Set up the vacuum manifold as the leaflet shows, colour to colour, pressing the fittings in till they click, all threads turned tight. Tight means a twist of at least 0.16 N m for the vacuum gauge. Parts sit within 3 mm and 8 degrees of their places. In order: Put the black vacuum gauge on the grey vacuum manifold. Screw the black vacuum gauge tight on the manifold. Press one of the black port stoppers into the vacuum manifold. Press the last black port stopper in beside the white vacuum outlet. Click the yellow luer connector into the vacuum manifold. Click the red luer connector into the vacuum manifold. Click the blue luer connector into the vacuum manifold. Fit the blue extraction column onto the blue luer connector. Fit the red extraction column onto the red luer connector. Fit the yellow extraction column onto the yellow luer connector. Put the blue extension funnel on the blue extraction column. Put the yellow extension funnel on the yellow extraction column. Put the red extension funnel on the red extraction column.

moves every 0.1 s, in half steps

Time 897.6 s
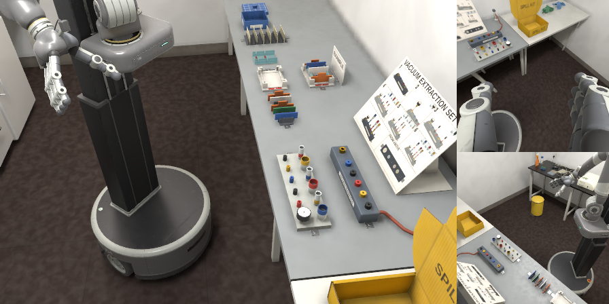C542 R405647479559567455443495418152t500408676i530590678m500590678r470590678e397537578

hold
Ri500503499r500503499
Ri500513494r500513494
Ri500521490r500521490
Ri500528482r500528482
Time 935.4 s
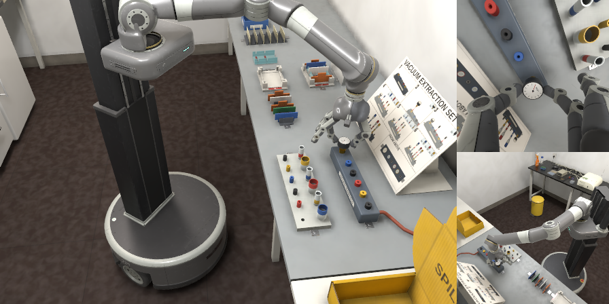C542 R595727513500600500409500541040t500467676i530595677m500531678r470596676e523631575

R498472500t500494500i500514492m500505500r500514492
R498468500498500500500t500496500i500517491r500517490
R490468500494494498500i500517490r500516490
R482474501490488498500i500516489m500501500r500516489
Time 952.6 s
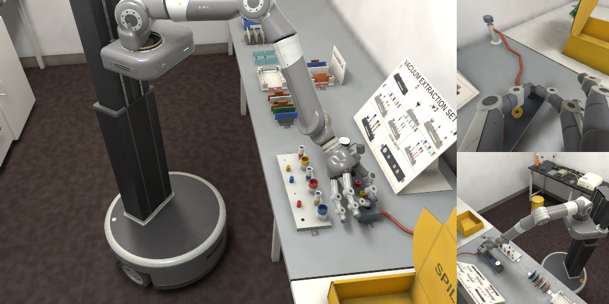C542 R600733451554556437424498435006t500484675i530595676m500513678r470595676e520622547

R500494500
R500494500
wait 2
R500498500t500514494m500477489
R500502500t500501500m500499500
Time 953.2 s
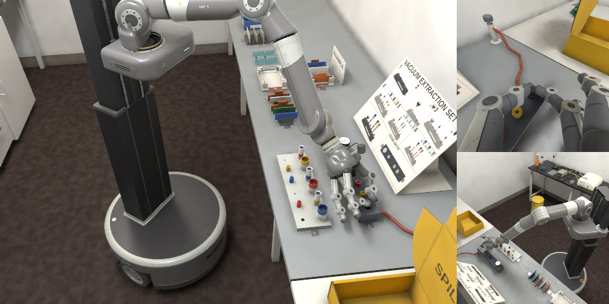C542 R600733451553556437424498434006t500484675i530595676m500513678r470595676e520621547

Rt500498500m500501500
Rt500497500m500502500
Rt500496500m500503500
R500500500t500494500i500509496m500506500r500509496
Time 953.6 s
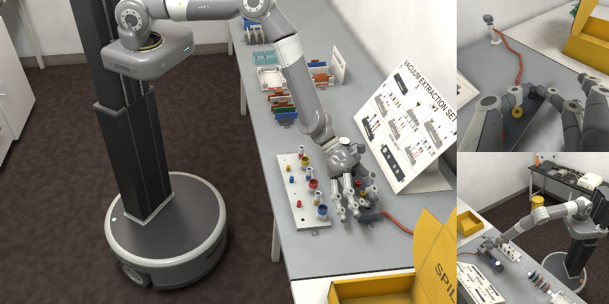C542 R600733451553556437424498434013t500481675i530595676m500517678r470595676e520621547

R500490500t500494501i500519490m500507500r500516491
R496478502t500497501i500520489m500504500r500517491
R482462515i500516489r500516490
R465454531i500512491r500514490e491434522
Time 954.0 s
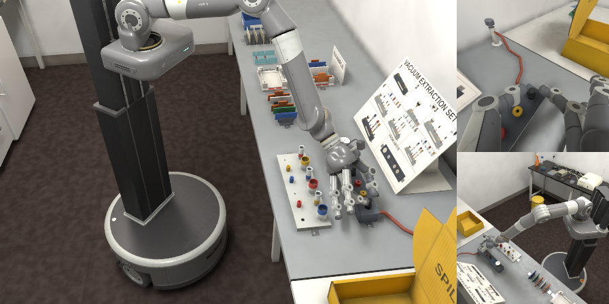C542 R598728452553556437425498434023t500476676i530614666m500522678r470612667e519615547

R447460548500498500500i500509492r500511491e487426528
R430474562i500507494r500508493e483426530
R422486568502498502500e483438530
R422494570502496502500e485448530
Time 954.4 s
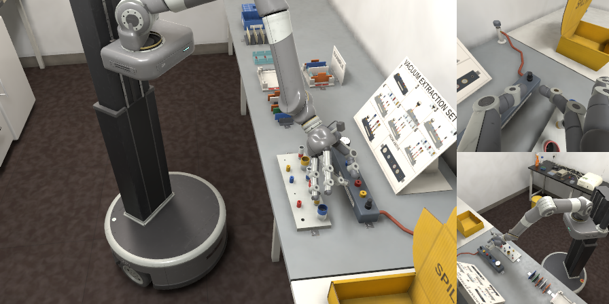C542 R584721465554557438426498433023t500476676i530620661m500522678r470623658e516600554

R422502570i500503497r500501499
R422506570500498500500
R420512570500498500500
R422516570500498502500i500503497
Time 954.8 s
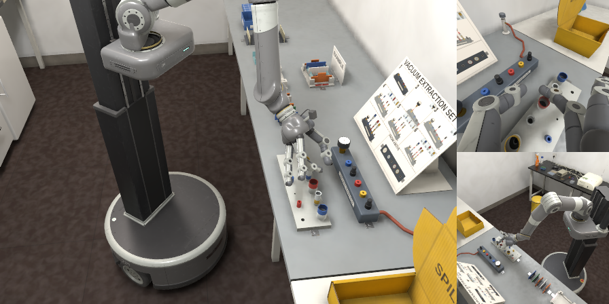C542 R567722481556557440427498431023t500476676i530619662m500522678r470624657e514592559

R422522568500498502500i500503497e501500528
R424530566500498500500e507512528
R432540560502498500500i500503497e513528522
R444546550502498500500i500503497e517538519
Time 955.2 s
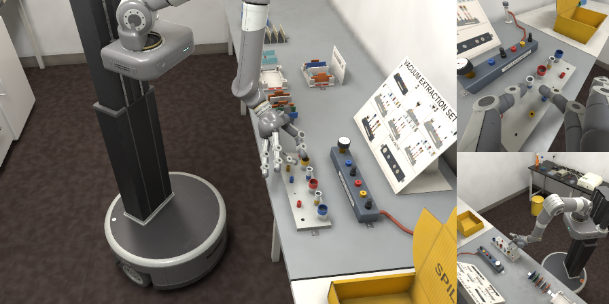C542 R550728496556558441429498430023t500476676i530617663m500522678r470624657e515594565

R463542531500498500500
R482532513i500505496
R494518504
hold
